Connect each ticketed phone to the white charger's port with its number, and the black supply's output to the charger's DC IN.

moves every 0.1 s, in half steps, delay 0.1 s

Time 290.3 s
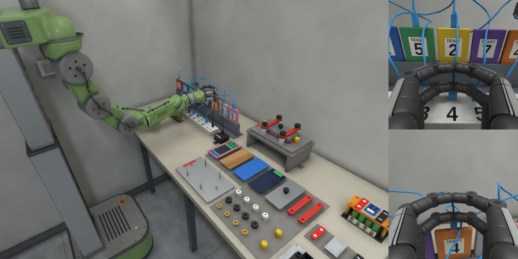C532 R524634567587494549549500413000t518493630i518504630m482508631r482493631e413632483 L485665590583499556556500417000t518506631i518494631m482493632r482508631e362636545

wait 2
Rt500506496i500491494m500488492r500512492 Lt500493495i500511493m500512492r500487492
Rt500500499i500499498m500496496r500504496 Lt500499497i500503496m500504495r500495495
Rt500494500i500508500m500504498r500495498 Lt500506499i500494499m500495498r500504498
Rt500492501i500511501m500507500r500492499 Lt500508499i500491500m500492499r500507499
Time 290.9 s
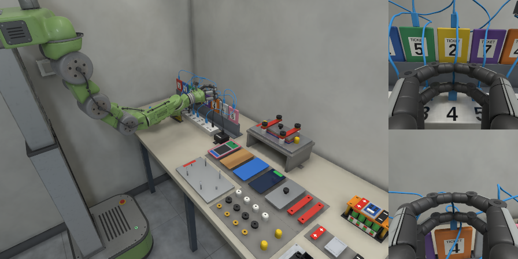C532 R524634567587494549549500413000t518493630i518504630m482508631r482493631e413632483 L485665589583499556556500417000t518507631i518494630m482493631r482508631e362636545

Rm500508501r500491501 Lt500508500i500490501m500492500r500508500
Rr500495501 L498500500t500504501i500494501m500493501r500507501
Rm500502500 Li500498501m500497501r500503501
Lm500500501
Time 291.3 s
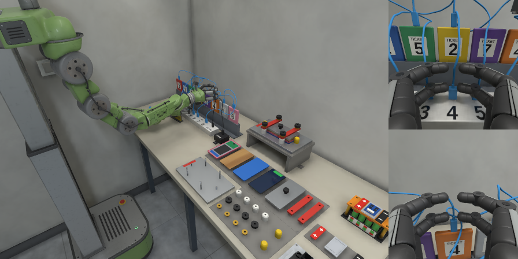C532 R524633567587494549549500413013t518485631i518515630m482515631r482485630e413632483 L485666589583500556556500417015t518516630i518485630m482485630r482515630e362636545

Lm500501500r500499500
R496498499
R494498499 L495498497
R491498496 L489498494
R478498487e484510487 L478494487500500502500
